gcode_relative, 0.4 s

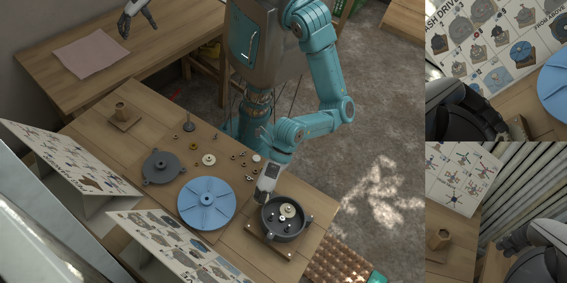R 476 -158 311, 0 0 -100, 100 0 0, 96, tips 15 -12 123, 21 106 124, 4 106 125. L 373 530 123, 3 1 -100, -79 -62 -3, 10, tips 16 -34 124, 21 -59 126, 4 -59 125. Camera 709 821 973, -28 -51 -81, -88 48 1

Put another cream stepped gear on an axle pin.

T2 G91 G1 X-5.8 Y54.5 Z-7.6 A0.2 B0.3 C0.3 S0.0
